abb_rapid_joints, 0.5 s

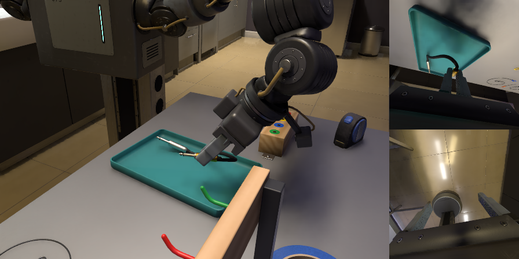R joints 140 19 -132 83 -77 48 141, 554 -260 226, 0 0 -100, 0 -100 0, 110. L joints -33 119 13 87 -51 61 25, 451 500 74, -1 -61 -80, 100 -1 0, 11. Torso joints 597. Camera 895 656 370, -82 -33 -47, -38 93 1
T_ROB_R: MoveAbsJ [139.7,19.5,-131.5,82.9,-77.2,48.0,141.4], vmax, fine, tool0;
T_ROB_R: g_MoveTo 110.0;
T_ROB_L: MoveAbsJ [-33.4,118.9,13.4,86.8,-51.4,60.6,25.2], vmax, fine, tool0;
T_ROB_L: g_MoveTo 10.7;
Set_torso [597.1];

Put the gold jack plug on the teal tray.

T_ROB_R: MoveAbsJ [139.7,19.5,-131.5,83.0,-77.2,48.0,141.4], vmax, fine, tool0;
T_ROB_L: MoveAbsJ [-39.6,116.1,14.6,87.7,-46.6,56.1,25.6], vmax, fine, tool0;
T_ROB_L: g_MoveTo 0.0;
